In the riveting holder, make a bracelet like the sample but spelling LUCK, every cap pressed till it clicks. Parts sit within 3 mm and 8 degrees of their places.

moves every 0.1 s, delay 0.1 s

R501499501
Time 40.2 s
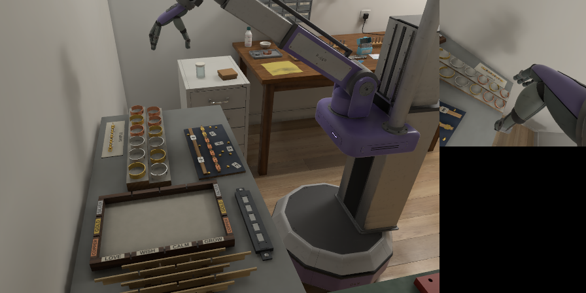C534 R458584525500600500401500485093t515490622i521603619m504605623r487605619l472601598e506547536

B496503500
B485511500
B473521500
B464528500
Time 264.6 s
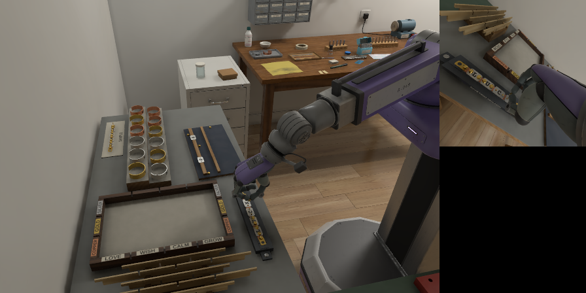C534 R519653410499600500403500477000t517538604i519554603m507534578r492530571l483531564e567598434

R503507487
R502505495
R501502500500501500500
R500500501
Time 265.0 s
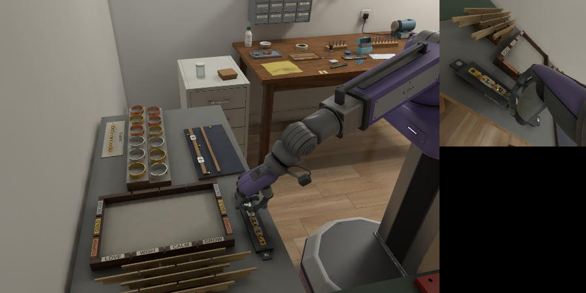C534 R520656405500600500402500479000t517538604i519554603m507534578r492530571l483531564e567601427

hold
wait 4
R500499502
hold
hold
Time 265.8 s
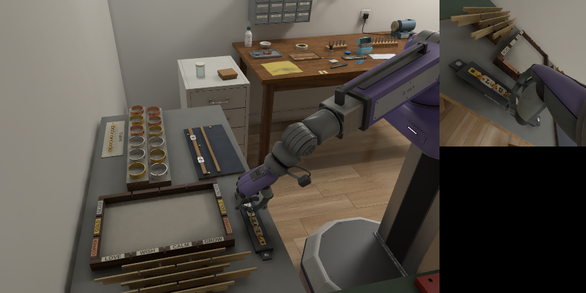C534 R520656405500600500402500480000t517538604i519554603m507534578r492530571l483531564e567601427

hold
R501501502
R501504502
R501505501
R500505501
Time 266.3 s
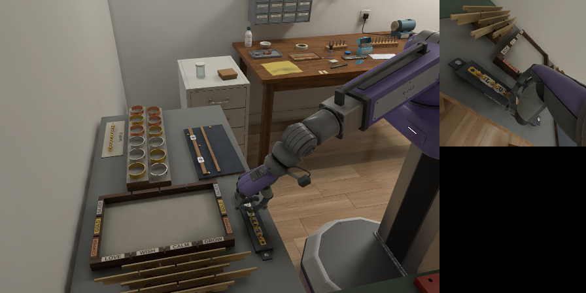C534 R520657405500600500402500480000t517538604i519554603m507534578r492530571l483531564e567602427

hold
hold
R501500501
hold
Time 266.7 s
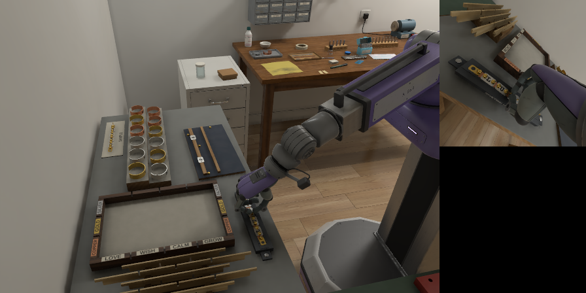C534 R520659405499600500402499480000t517538604i519554603m507534578r492530571l483531564e567603427

hold
R500502501t500507495i501494496
R500505501t502513491i503488492m500500499r500500498l501500499
R500507501t503519486i504483487m500499497r500499496l501500497
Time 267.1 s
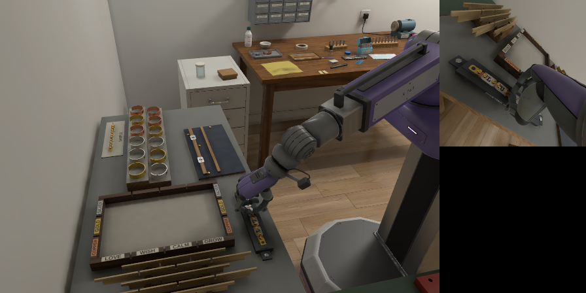C534 R520659405499600500402500480000t517538604i519555603m507534578r492530571l483531564e567603427

R500509501m500499496l501500496
R500510501500500499500m500499496r500499496l501500496
R500512501i504482485m500499496r500500496l501500497
Rt502518487i504482486m500499496
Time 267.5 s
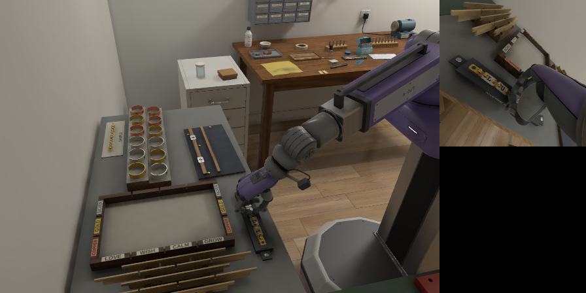C534 R520659405499600500402499480000t518538603i520555603m507533575r492529568l483531560e567604427

Rr499500497
R500508501
R500505501
R500502501
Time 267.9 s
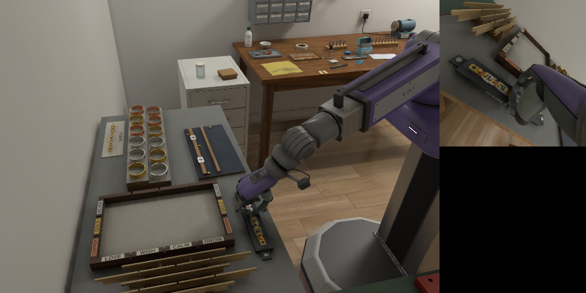C534 R520659405500600500402500480000t518539603i520555602m507532571r492529565l483531558e567604427

R500500501
R500500501
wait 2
Rt501510494i502490493r500500499
Rt500500499i500500499r501500500l501500500
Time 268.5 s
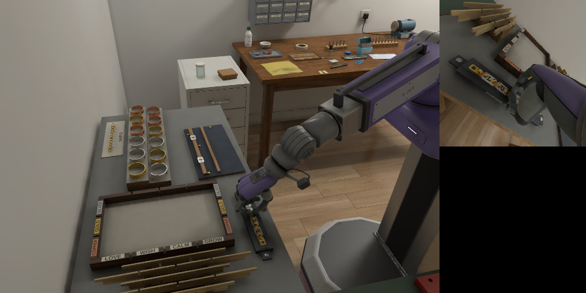C534 R520659405500600500402500480000t518539604i520555603m507532571r492529565l483531557e567603427

Rt500499500i500501500r499500500l499500500
Rr499500500l499500500
R500500501t500498501i500501501l500500501
Rt500498500i500502501l501500500
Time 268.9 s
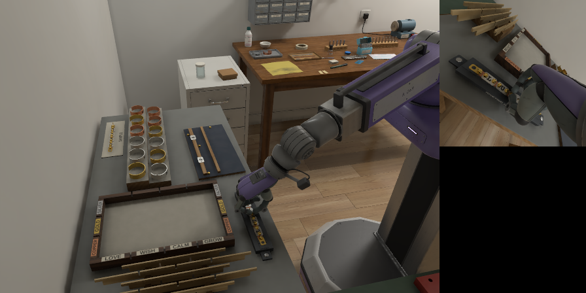C534 R520659405500600500402500480000t518538604i520555603m507532571r492528565l482531557e567603427

Rt500495501i499506502m500500501r500500501l501500501
Rt500494500i498511503m500501508r500500503l501500505
Rt500496500i498509502m500502509l501499507
Rt500499500i499503501m500502509r500502508l500501506
R500498501m500501504l500501504
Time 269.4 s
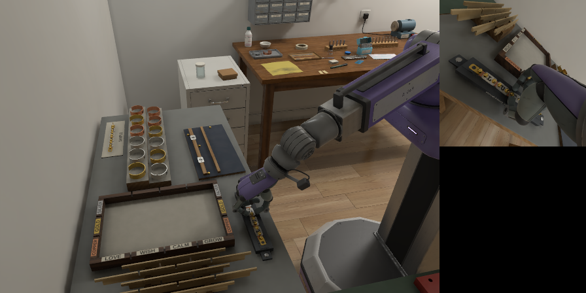C534 R520659405500600500402500480002t517532604i518564605m507533577r492529568l482530561e567603427

R500496501i500498499m500501503r500502506l500501503
R500494501m499501503r500501505l500501506
R501493501l500501506
R499490507m500501503
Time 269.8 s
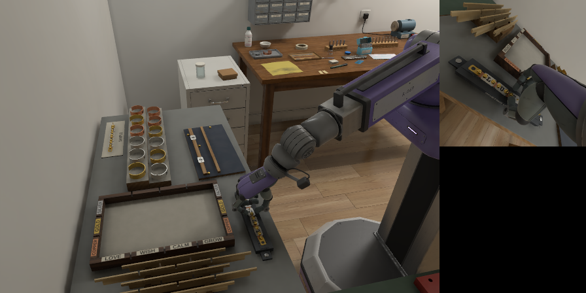C534 R520658405500600500402500480002t517532604i518564605m507534582r492531576l482531566e567602427

R497485517500502500500m500501503
R493484531500503500500
R490488543500504500500m500501502
R487493552500504500500m500501501
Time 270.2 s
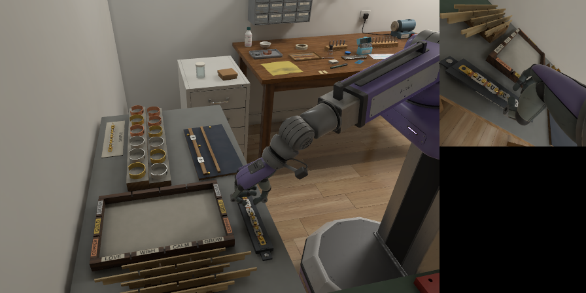C534 R518653411500600500402500482002t517532604i518564605m506535585r492531579l482532570e567598432

R487497555500504500500
R486499557500504501500
R487499556500504501500
R487499556500504500500
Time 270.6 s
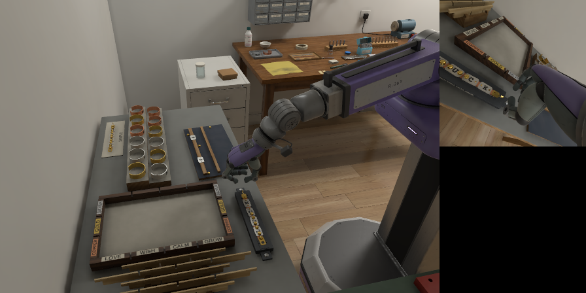C534 R513652431500600500401500487002t517532604i518564605m506536586r492531579l482532570e564597448

R487499555501504500500
R486500556501504500500
R487500556501504500500
R487500556500504500500
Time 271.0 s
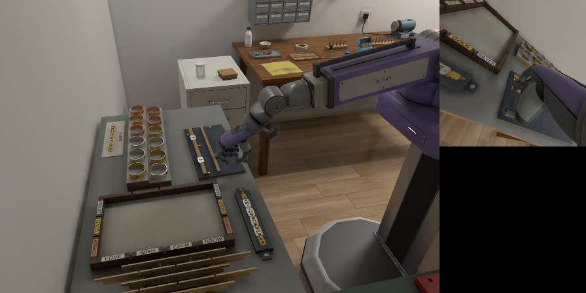C534 R508652453500600500400500492002t517532604i518564605m506536586r492531579l482532570e560597464

R487499555500504500500
R487499555501504501500
R487499555501504501500
R487499555501504500500
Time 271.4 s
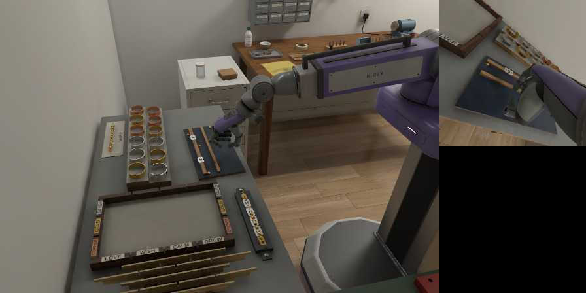C534 R503652475500600499400500497002t517532604i518564605m506536586r492531579l482532570e555597480

R486499555500504500500
R486500555500504500500
R487500556501504500500
R488503554501504500500
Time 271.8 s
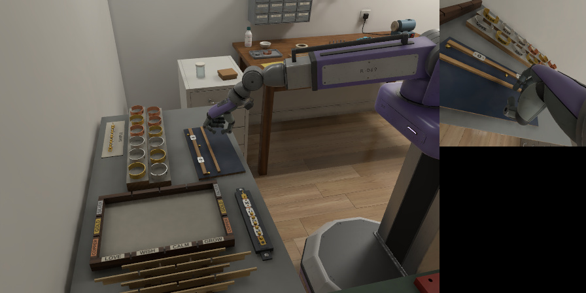C534 R497652496500600499400500502002t517532604i518564605m506536586r492531579l482532570e550598497

R488506551501504500500
R490510542501503500500
R493512531501503501500
R496511518500503501500
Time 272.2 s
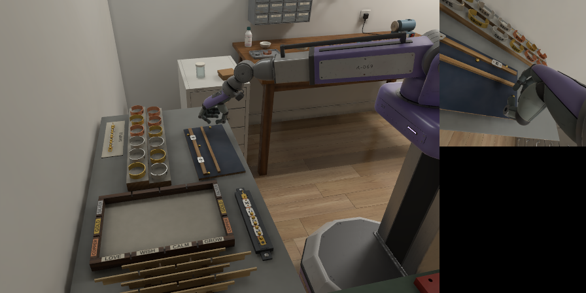C534 R492654516501600500400501507002t517532604i518564605m506536586r492531579l482532570e544600512

R499508508
R500504502
hold
hold
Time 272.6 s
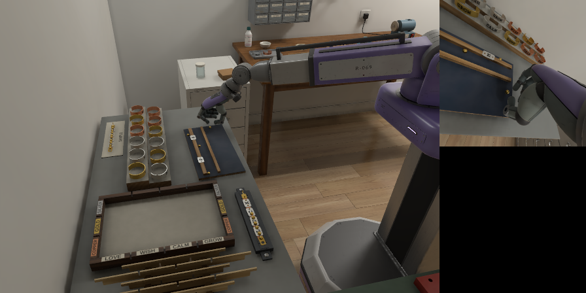C534 R491658521500600499400500510002t517532604i518564605m506536586r492531579l482532570e543603515

hold
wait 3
R501500499
hold
hold
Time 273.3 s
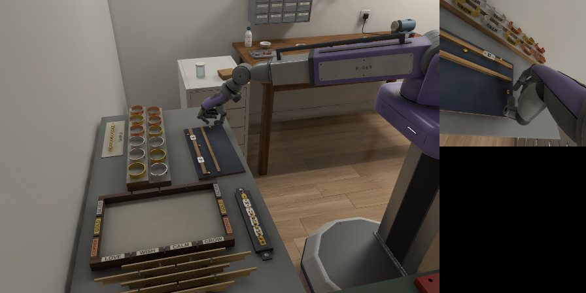C534 R491658520500600500400500510002t517532604i518564605m506536586r492531579l482532570e543603515

hold
R497502498
R494505496
R495506496
R498505498
